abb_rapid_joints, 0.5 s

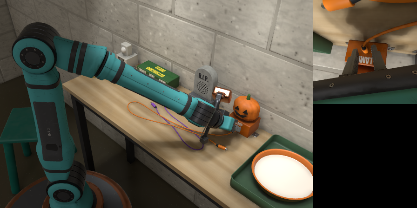R joints 50 -3 125 62 22 -103, 542 -459 36, 70 -31 -64, 12 94 -33, 28. Camera -369 -790 871, 62 49 -61, 61 -79 0
MoveAbsJ [50.1,-2.7,124.9,62.2,22.2,-102.9], vmax, fine, tool0;
g_MoveTo 28.1;

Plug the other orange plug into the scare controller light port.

MoveAbsJ [47.9,-4.9,126.1,54.5,15.1,-85.4], vmax, fine, tool0;
